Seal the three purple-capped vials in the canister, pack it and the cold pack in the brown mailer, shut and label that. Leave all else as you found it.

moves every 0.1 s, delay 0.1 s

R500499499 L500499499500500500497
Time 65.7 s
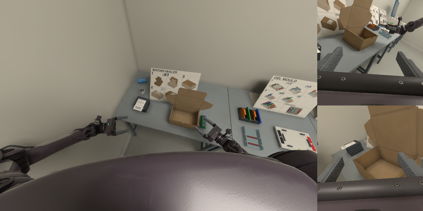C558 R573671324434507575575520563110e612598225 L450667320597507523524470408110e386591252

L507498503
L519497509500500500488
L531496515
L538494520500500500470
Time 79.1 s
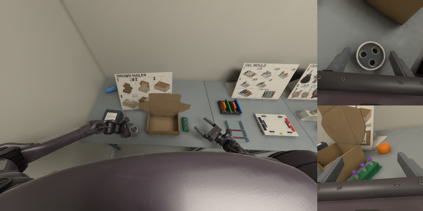C558 R573671324434507575575520563110e612597225 L456693318547585524546500411079e385589253

R481505501487512484460 L500473499500499500500
R476506500482514480460 L499466497502494498500
R475506499479515479460 L499466494504488495500
R475507498476515480460 L500476489506482491500
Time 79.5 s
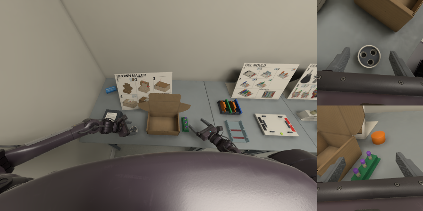C558 R563674325457542580590511543089e615591219 L456679317548582531554501416079e379582248

R475507497475514482460 L501488485508477489500
R478505497477512485460e484521504 L501499479510474489500
R483504496481510489466 L500506475512473490500
R491503496489506494500 L498513474513473492500
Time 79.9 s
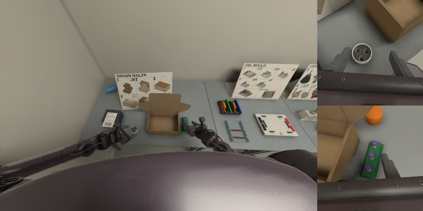C558 R553676324484574565597501523031e609599220 L457678308543568559581500442079e378582236

L498517476513473493500
R501500499499500500500 L498519483514473495500
L497518490514474496500
L497514497513477498500
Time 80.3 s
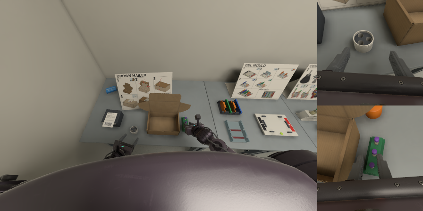C558 R552677324486577563598500522026e608600221 L455685302519551584598500478079e390600226

L498511503510482499500
L500506503506490500500
R500500499 L500502501
hold
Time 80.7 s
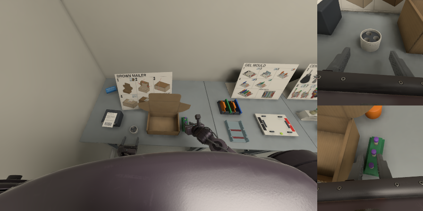C558 R552677324486577563598500522026e608600221 L454688302504542591600500495079e400609223

hold
hold
hold
L501499499
R500499498
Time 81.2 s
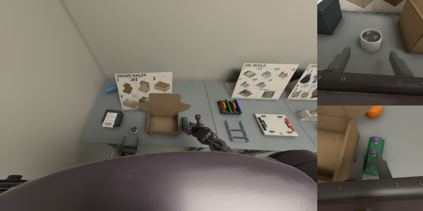C558 R552677324486577563598500522026e608600221 L454688302504542591600500495079e400609223

hold
L500500498
hold
hold
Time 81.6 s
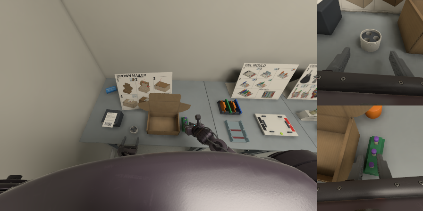C558 R553677323486577563598500522026e608600221 L454688302504542591600500495079e400609222

R501510499 L501507511
R501521499 L501515521
R500521499 L501515524
R499516499500500500484 L501511523
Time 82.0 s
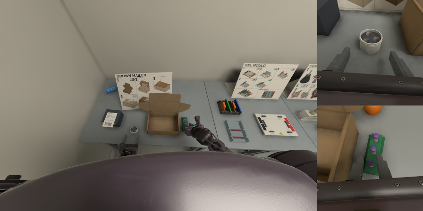C558 R553683324486577563598500522026e606602222 L455693308504542591600500495079e404612226

R500509499 L501506521
L501503516
L500501509
hold
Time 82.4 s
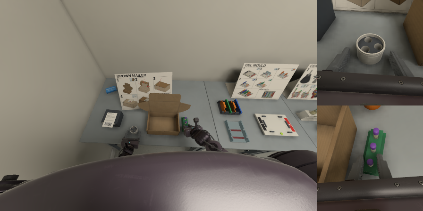C558 R553686323486577563598500522024e605603222 L455695317504542591600500495079e406613229

hold
L500499499500500500469
hold
hold
hold
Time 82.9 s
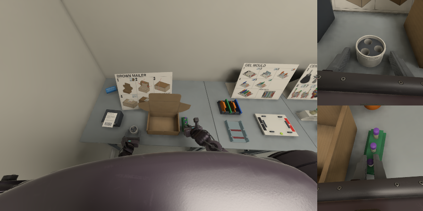C558 R553686323486577563598500522012e605603222 L455695317504542591600500495079e406613229

hold
hold
hold
hold
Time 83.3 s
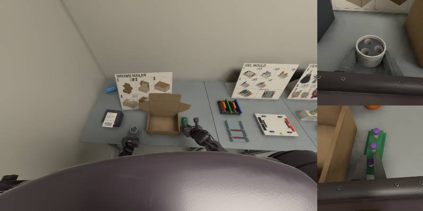C558 R553686323486577563598500522012e605603222 L455695317504542591600500495052e406613229

R500500499
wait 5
R500488499 L500485499500500500490
R500475499 L502469500500503500500
R499467499e510489496 L508458501500511499500
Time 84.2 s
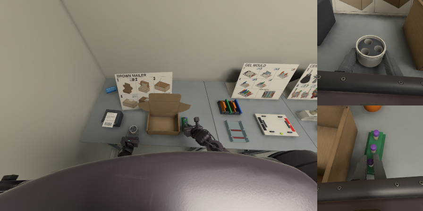C558 R553681323486577563598500522012e607601222 L455689317506543590600500493052e401610229

R497463500500501500500e508490495 L517451503500520499500
R491460502500504500500e503496497 L532453505500527500500
R484459504500507500500e495506500 L545460508501531500500
R476464507500508500500e486517507 L554472510501531499500
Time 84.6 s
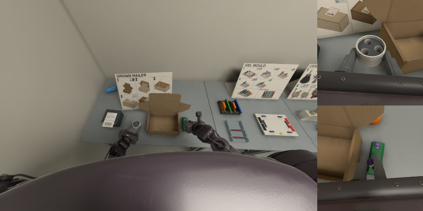C558 R549664324490577563599500516012e608599221 L469669320538542582591500457052e387597235

R471471509501508500500 L559482511500529499500
R475479508501507500500e490518528 L562491512500528500500
R483485504500505500500e499509531 L562500512500527500500
R492492501e502503520 L562507511499526500500
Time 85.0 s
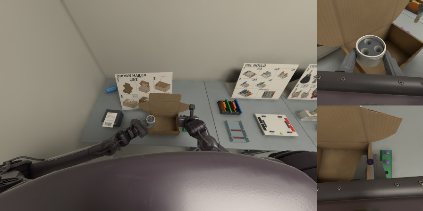C558 R539654327496577564600500506012e605606231 L495665325569542559565500424052e391599249

L560513510499525500500
L556519509500524500500
L551522508500523500500
L539520506500518500500
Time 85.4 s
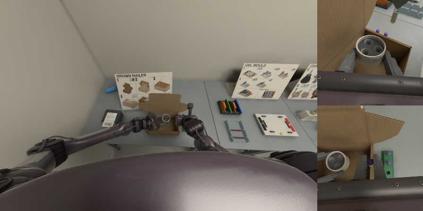C558 R538653327497577564600500505012e605606232 L520673330586542530533500406052e408605268

L525515504500513501500
L512508501
L503501499500502500500
hold
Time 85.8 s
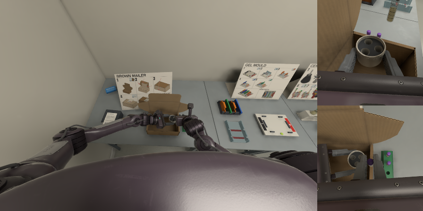C558 R538653327496577564600500505012e604606232 L527677331588542519521500402052e417605275

hold
hold
hold
R499499500 L499499500
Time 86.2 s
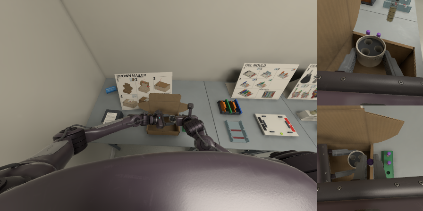C558 R538653327497577564600500505012e605606232 L526677331589542519521500402052e417605275

hold
hold
L499500499
hold
hold
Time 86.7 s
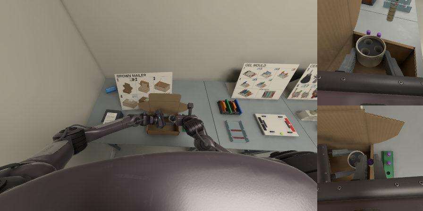C558 R538653328497576564600500505012e604606232 L526677331589542519521500402052e417605275

R486500501e499504521
R475501502e498506541
R475504504e495505540 L499499500
R479509502e493504530
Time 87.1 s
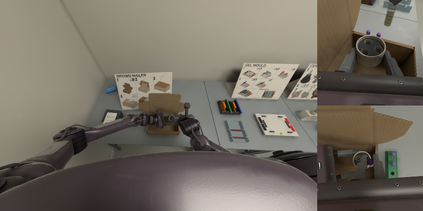C558 R531654329497576564600500505012e604608245 L526677331589542519521500402052e417605275

R487513500e496502517
R496516498e498501503
R499517497
R499518498
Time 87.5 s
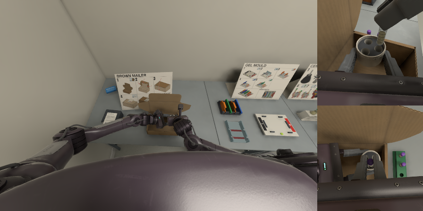C558 R527661329497576564600500505012e602609249 L526677331589542519521500402052e417605275

R499518499
R500516499500500500505
R500509499
hold
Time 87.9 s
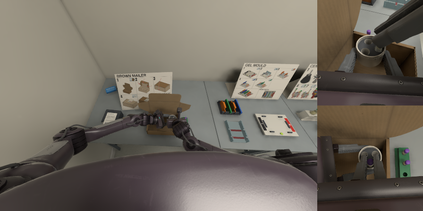C558 R527668329497577564600500505012e601610248 L526677331589542519521500402052e417605275

hold
hold
hold
hold
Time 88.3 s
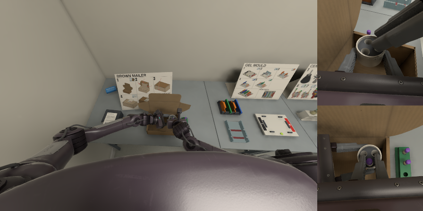C558 R527668329497577564600500505017e601610248 L526677331589542519521500402052e417605275

R499486499
R501474499500499500503
R510473500500497500500
R521482501500495500506e519485478
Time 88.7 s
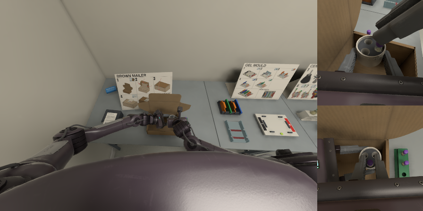C558 R528661329496577564600500507017e605607247 L526677331589542519521500402052e417605275

R530504502500493500500e519484471
R537526502500493500500e518482478
R538535502500494500500e516482489
R534534502500495500503
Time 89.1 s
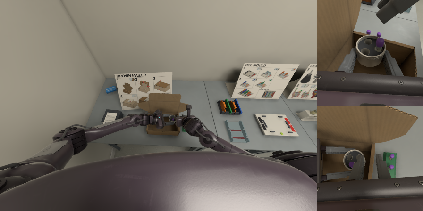C558 R542666331490577563599500516023e613598238 L526677331589542519521500402052e417605275

R526527502500496500500
R518518500500497500500
R509508499
R503501499
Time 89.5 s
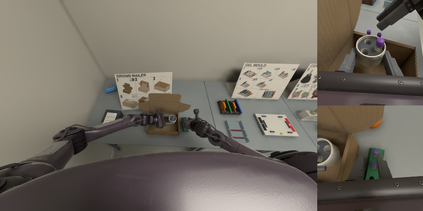C558 R553677331486577563598500522026e616595238 L526677331589542519521500402052e417605275

hold
hold
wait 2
R498499499
hold
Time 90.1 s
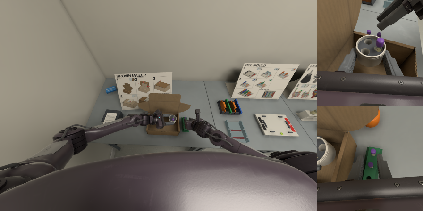C558 R553677332486577563598500521026e616595238 L526677331589542519521500402052e417605275

hold
hold
R499510499
R499520499
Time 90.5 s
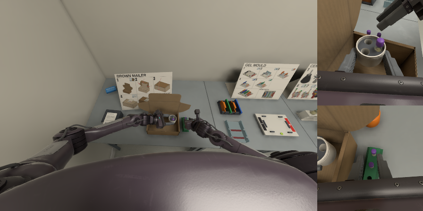C558 R553679332486577563598500521026e615596238 L526677331589542519521500402052e417605275

R499521499
R499517498
R499509499
hold
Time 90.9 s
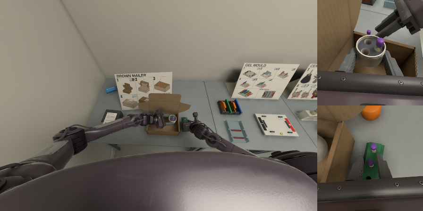C558 R553686332486577563598500521026e612600238 L526677331589542519521500402052e417605275

hold
R500499499500500500484
R500499499
hold
hold
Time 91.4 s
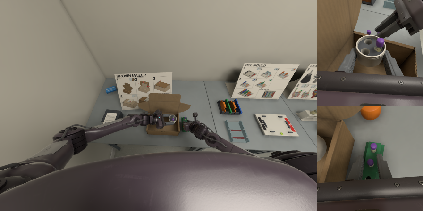C558 R553686332486577563598500521026e612600238 L526677331589542519521500402052e417605275

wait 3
R499499499
hold
hold
R499483499
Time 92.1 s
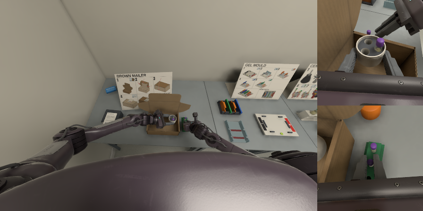C558 R553686332486577563598500521012e612599238 L526677331589542519521500402052e417605275

R499467499
R498457499500502500500e512484499
R493453498500504500500e509488499
R479453497500507500500e498503501
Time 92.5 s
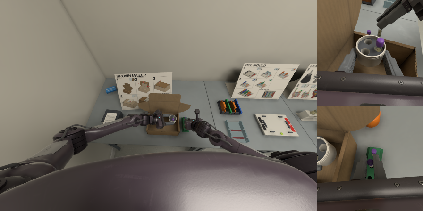C558 R552672332487577563598500519012e618593237 L526677331589542519521500402052e417605275

R468457496500509499500
R468466496500509499500
R475477497501507500500
R487489498
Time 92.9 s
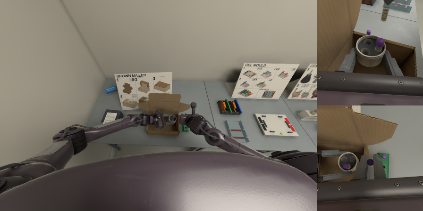C558 R540655330495577564600500507012e613599242 L526677331589542519521500402052e417605275

R496497499500501500500
hold
hold
hold
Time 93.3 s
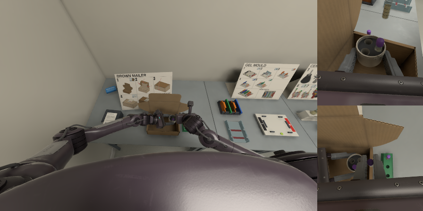C558 R538653330497577564600500505012e612600243 L526677331589542519521500402052e417605275

hold
R489500504
R479501510
R478504511
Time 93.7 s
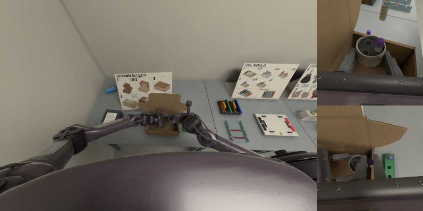C558 R534654333497577564600500505012e609603247 L526677331589542519521500402052e417605275

R483509507
R491513502e490508504
R497515499e493506498
R500517498
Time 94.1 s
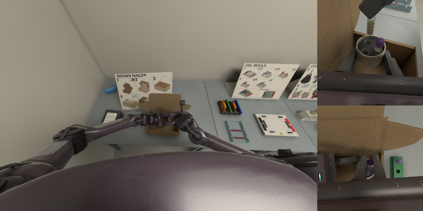C558 R530659335497577564600500505012e605607250 L526677331589542519521500402052e417605275

R500518498
R499518498
R499517499500500500505
R500510499
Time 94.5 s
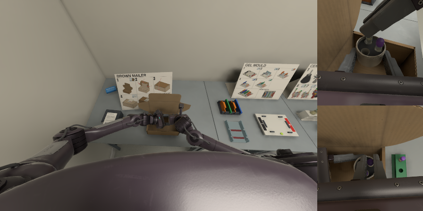C558 R530667335497577564600500505012e603608249 L526677331589542519521500402052e417605275

hold
hold
hold
hold
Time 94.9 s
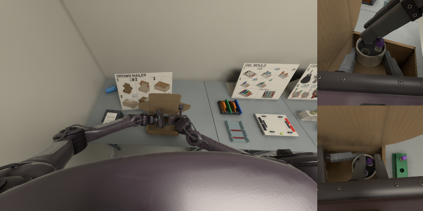C558 R530668335497577564600500505017e603608249 L526677331589542519521500402052e417605275

hold
hold
R499484499
R503470499500499500503
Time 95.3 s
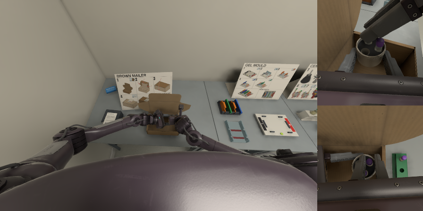C558 R530665335497577564600500505017e604608249 L526677331589542519521500402052e417605275

R519472497500497500500e516488481
R536483495500495500505e523480467
R546503496501494500500e525474470
R548522498500494500507
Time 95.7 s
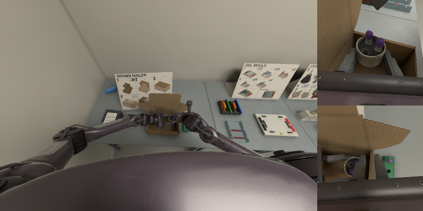C558 R544659334492576564599500512023e613599239 L526677331589542519521500402052e417605275

R539534505500494500500
R525537512500495500500
R506531514500496500500
R492520513500496500500
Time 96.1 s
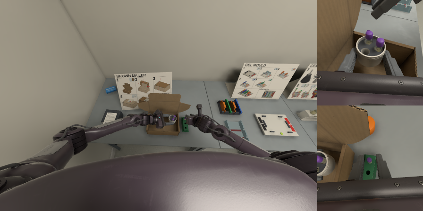C558 R555673337488577563598500519024e616595238 L526677331588542519521500402052e417605275

R491509507
R496502501
hold
hold
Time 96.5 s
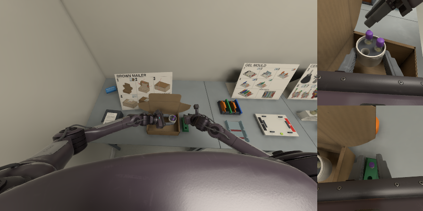C558 R553677340486577563598500522024e613599241 L526677331589542519521500402052e417605275

R500499499
hold
R499505499
R499515499
